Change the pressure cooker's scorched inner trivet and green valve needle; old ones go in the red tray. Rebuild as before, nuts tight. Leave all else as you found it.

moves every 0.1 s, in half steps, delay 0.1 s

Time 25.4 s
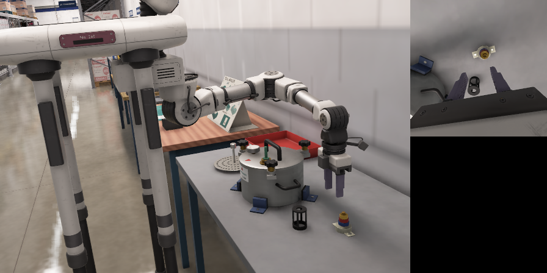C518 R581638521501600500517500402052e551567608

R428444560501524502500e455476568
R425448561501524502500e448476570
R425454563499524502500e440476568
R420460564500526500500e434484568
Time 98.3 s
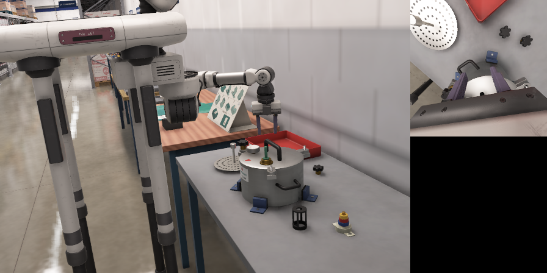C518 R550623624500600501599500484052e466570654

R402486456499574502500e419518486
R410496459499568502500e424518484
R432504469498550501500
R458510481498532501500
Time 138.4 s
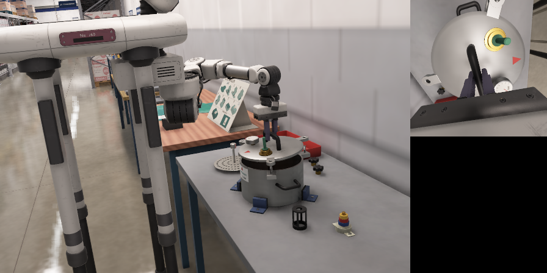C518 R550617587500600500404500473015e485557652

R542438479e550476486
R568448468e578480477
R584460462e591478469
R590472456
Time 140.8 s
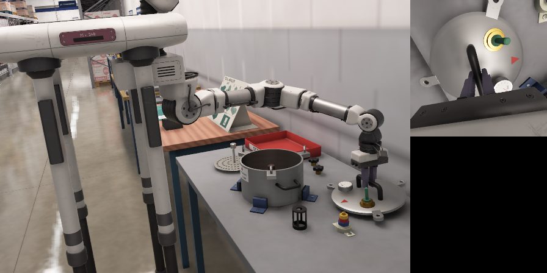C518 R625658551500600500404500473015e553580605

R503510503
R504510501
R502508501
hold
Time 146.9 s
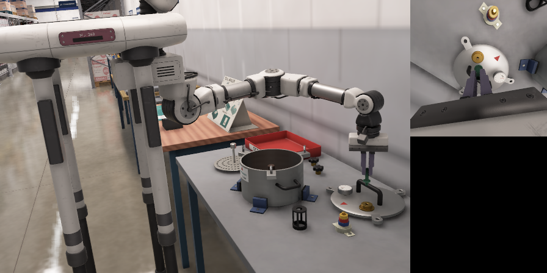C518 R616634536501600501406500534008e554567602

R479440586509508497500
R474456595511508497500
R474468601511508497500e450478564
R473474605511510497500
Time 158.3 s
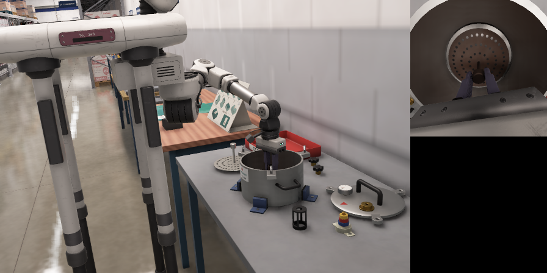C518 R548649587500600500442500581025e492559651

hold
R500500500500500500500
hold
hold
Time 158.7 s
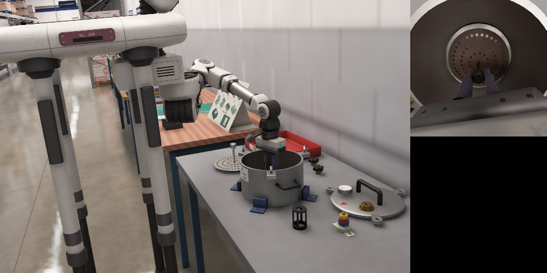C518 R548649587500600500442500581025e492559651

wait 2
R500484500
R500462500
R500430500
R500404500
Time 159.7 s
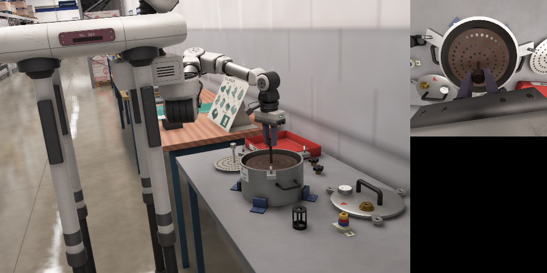C518 R548620587500600501442499581025e485547649

R509422526
R516444551
R525468578
R530486596
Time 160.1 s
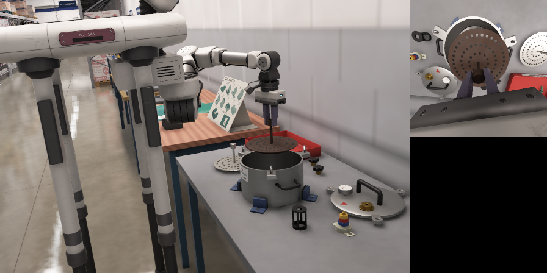C518 R551605594500600500442499582025e480545649

R532498603
R533504606
R533510606
R533516606
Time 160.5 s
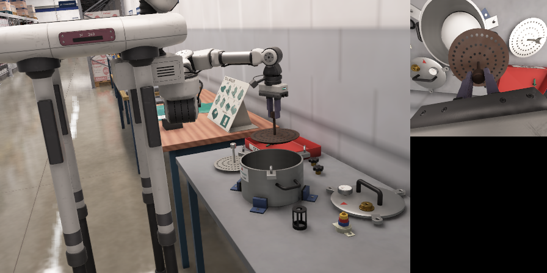C518 R558605616500600500442500581025e475549651

R534518604
R534520604
R534522604
R534524602
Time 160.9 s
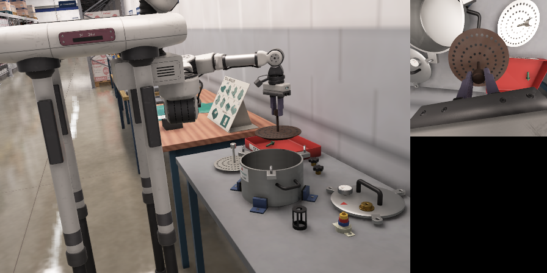C518 R566609639500600500442500581025e475553652

R532528601
R532530601
R532532601
R533536600
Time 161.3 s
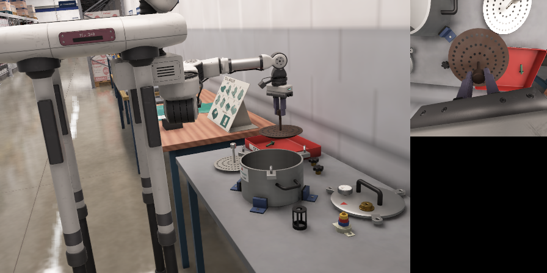C518 R574616664500600500442500581025e484560653

R534540598
R532546595
R531552586
R526556574
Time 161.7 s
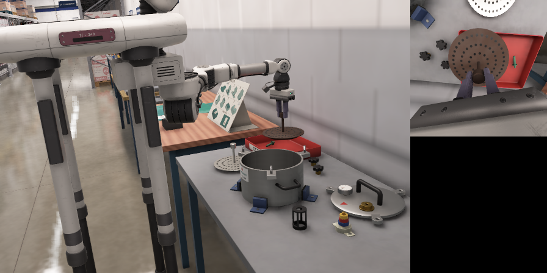C518 R580624682500600499442500581025e492565652

R517550549
R508538521
R505518506
hold
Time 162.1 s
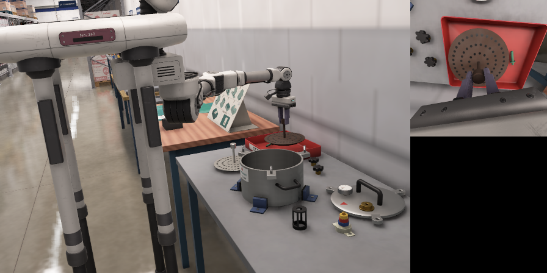C518 R583634690500600500442500581025e501571650

hold
hold
R502510501
R501524502
R501542502
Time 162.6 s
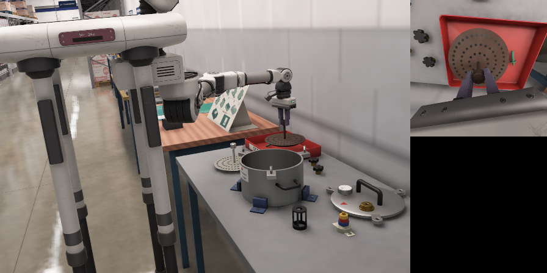C518 R583637691500600500442500581025e502573650

R502554501
R501552498
R501538498
R498526499
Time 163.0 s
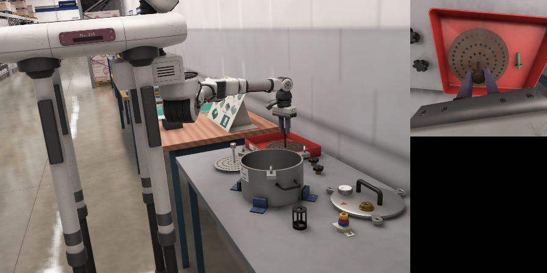C518 R583646691500600500442500581025e503578650

R500516500
R500508500
R500502500
hold
hold
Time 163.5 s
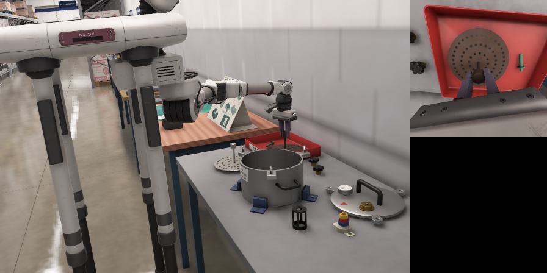C518 R583649691500600500442500581025e503580649

R498504499502500501519
hold
hold
R500504500
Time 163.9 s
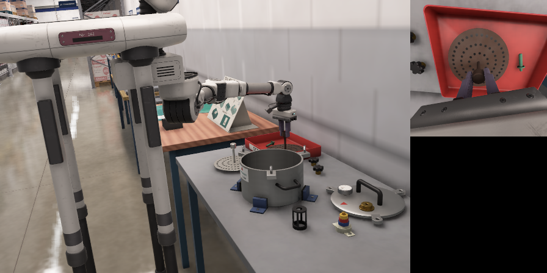C518 R583649691500600501442500581035e503580650

hold
hold
hold
hold
R500484500
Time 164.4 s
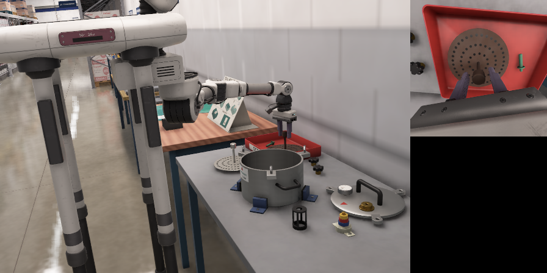C518 R583650691500600501442499581044e503580649

R498464499
R492440498
R481424492
R453428482
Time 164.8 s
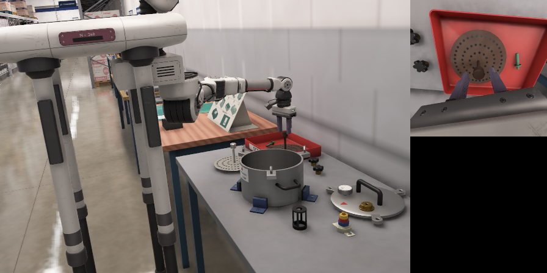C518 R583643691500600501442499581044e501576650

R425444471498500499500e404470522
R406462466e388482519
R401476462e386480510
R399486460e387484502
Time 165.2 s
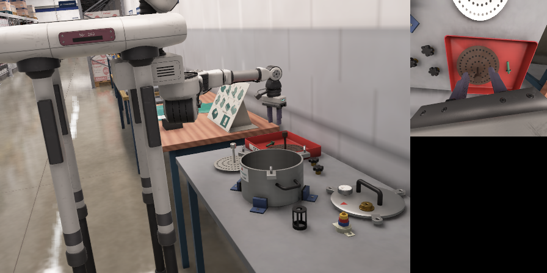C518 R566629684500600501442499581044e476567654

R397494459
R397500459
R397510459
R399518460
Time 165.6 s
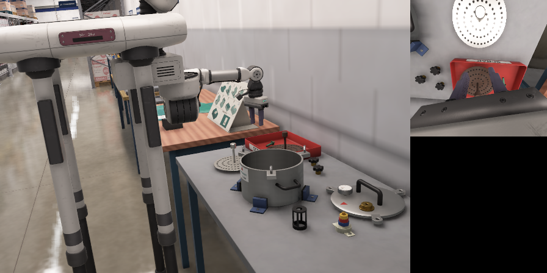C518 R544628676500600501442499581044e452566652

R401526462
R410540465498500501500
R424550469
R451548481
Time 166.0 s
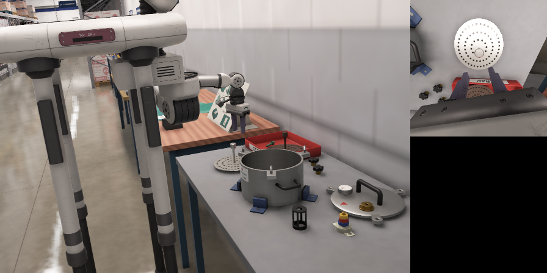C518 R525634669500600501442499581044e437567647

R479538492
R494522498
hold
hold
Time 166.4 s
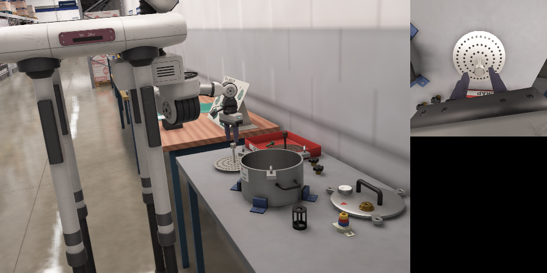C518 R519642666500600500442500582044e431570644

hold
R503508503
R505516504
R505528504
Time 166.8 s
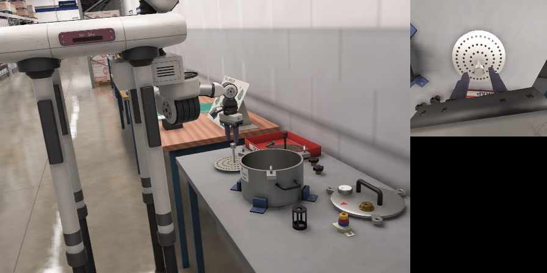C518 R519643667500600500442500581044e432571645

R503536503
R502532501e501524502
R500522500
R500512500
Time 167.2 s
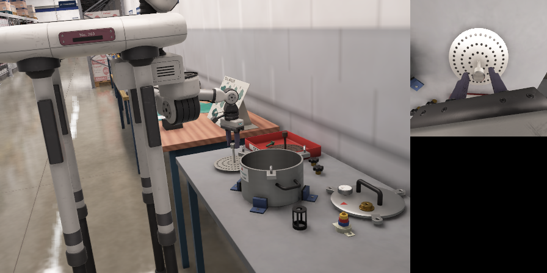C518 R520649667500600500442500582044e433575645

hold
hold
R500498500500500500460
R500498500500500500460
R500500500500500500460
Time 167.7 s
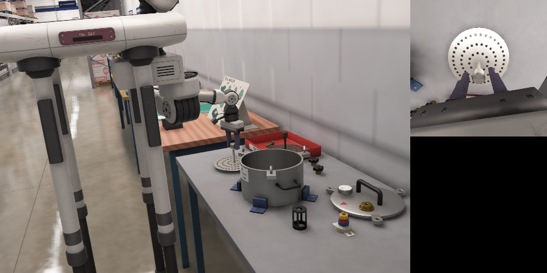C518 R520650667500600500442500581044e433576645

hold
hold
hold
hold
R500500500500500500470
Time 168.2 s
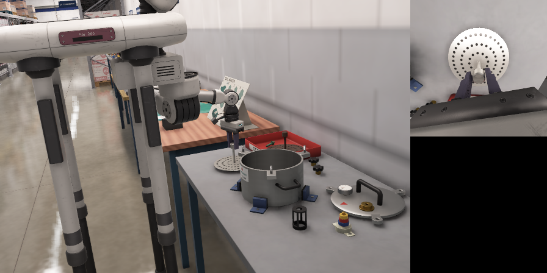C518 R520650667500600500442500581025e433576645

hold
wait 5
R500484500
R500466500
R501436496
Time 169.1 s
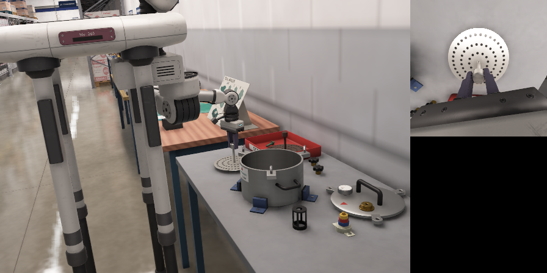C518 R520648667500600500442500581025e433574645

R503412490
R508400481
R510400472
R516404461
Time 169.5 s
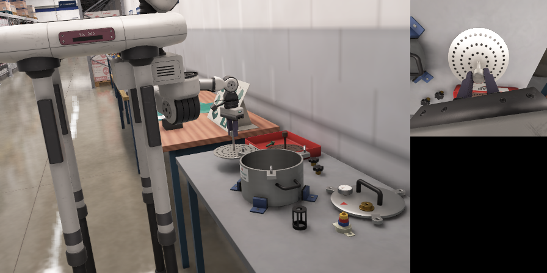C518 R521630664500600500442500581025e432563644

R519410451
R524418440
R527426431
R530436421
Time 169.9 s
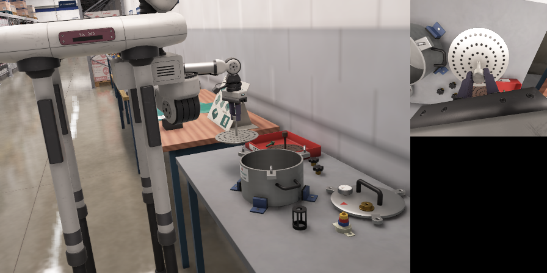C518 R525611653500600500442500581025e435553643

R531444417
R534454412e536470504
R536462408
R536472406
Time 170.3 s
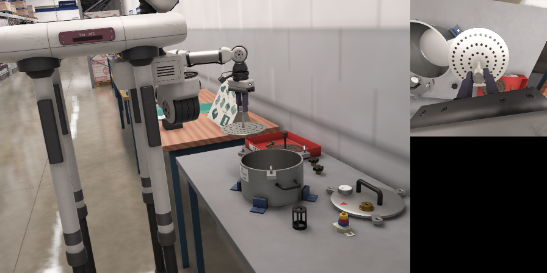C518 R531601637499600500442499581025e440547644

R537478404e556474508
R537486403e569502520
R538494401e580502519
R537502403e589506518
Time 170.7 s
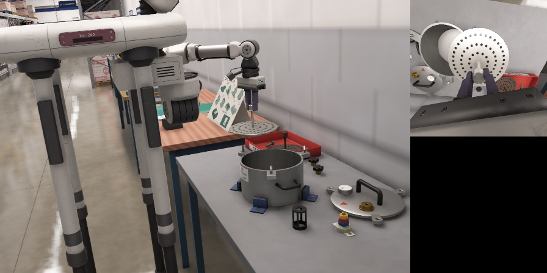C518 R538596616499600501442499581025e453543646

R537508404e595512516
R534520408e594506507
R531530417
R521530444
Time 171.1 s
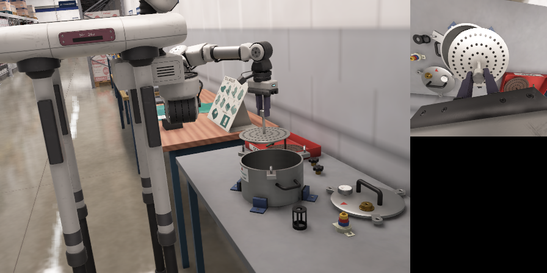C518 R546599595499600501442499581025e473544649

R510526472
R503516490
hold
R500498500
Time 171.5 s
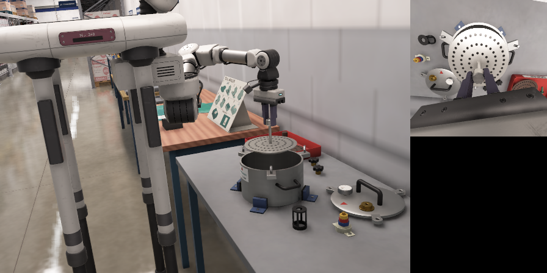C518 R549605587500600500442499581025e482543648

hold
R499500502
R499512502
R502528501
R502550501
